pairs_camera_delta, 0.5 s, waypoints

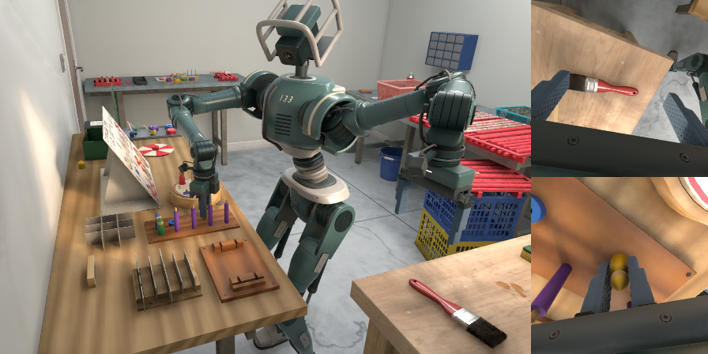R -193 112 1240, -3 91 41, 32 -38 87, 20. L 299 83 720, -3 91 40, -50 -36 79, 110. Base. Camera 642, 3 -91 -40

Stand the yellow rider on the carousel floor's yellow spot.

R: position x=+1 y=-92 z=+53 rotation rx=+0.9 ry=-20.8 rz=-9.4 grip=-20 | L: position x=+0 y=+0 z=+0 | base forward=+0 left=+0 turn_left=+0.0
